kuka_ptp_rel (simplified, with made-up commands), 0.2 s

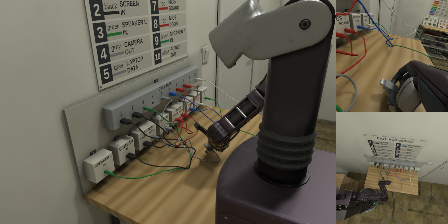R joints -10 107 -29 127 -148 71 -6, 359 -481 884, 49 -8 -87, -17 -99 0, 2, tips 11 28 88, 15 50 94, 6 37 53, -9 36 47, -18 35 43. Torso joints 627. Base. Camera 20 311 1422, 51 -77 -40, -84 -53 -5

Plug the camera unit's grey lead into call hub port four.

PTP_REL {A1 -0.89, A2 -1.72, A3 0.32, A4 -0.64, A5 -1.39, A6 0.53, A7 -0.13}
GRIP(0.1)
